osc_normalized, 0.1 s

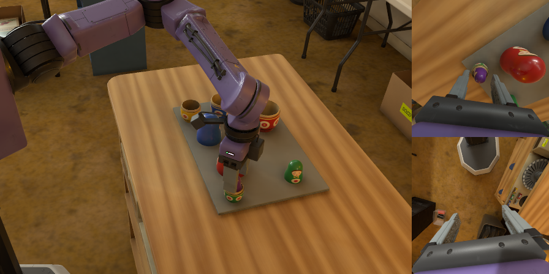R 356 -47 254, 0 0 -100, 0 100 0, 94. L 468 442 72, 0 0 -100, -30 95 0, 49. Base. Camera 871 -113 768, -50 57 -65, 72 69 4

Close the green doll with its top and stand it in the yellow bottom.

[0.000, 0.000, 0.000, 0.000, 0.000, 0.000, -1.00, 0.029, 0.078, 0.072, 0.000, 0.000, 0.000, -0.05, 0.000, 0.000, 0.000]
